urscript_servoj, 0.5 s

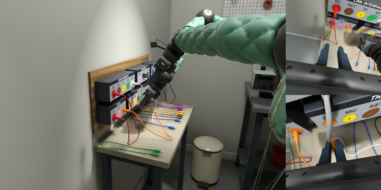R joints 120 7 -128 102 -107 54 103, 814 120 930, 58 0 -81, 0 -100 0, 12. L joints 133 63 -120 128 -103 69 66, 699 304 1110, 59 0 -81, 0 -100 0, 23. Torso joints 583. Base. Camera 424 1116 1321, 34 -89 -30, -93 -36 1
servoj([2.0926, 0.1237, -2.2357, 1.7884, -1.8740, 0.9413, 1.8013]) # right
rq_move(228) # right
servoj([2.3240, 1.1041, -2.0995, 2.2398, -1.8004, 1.2105, 1.1583]) # left
rq_move(202) # left
set_torso([0.583])
set_base([0.000, 0.000, 0.0000])

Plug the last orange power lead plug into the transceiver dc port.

servoj([2.0799, 0.1245, -2.2357, 1.7558, -1.8662, 0.9345, 1.7707]) # right
rq_move(255) # right
servoj([2.3238, 1.1042, -2.0993, 2.2389, -1.7997, 1.2103, 1.1572]) # left
set_base([0.000, 0.000, 0.0004])
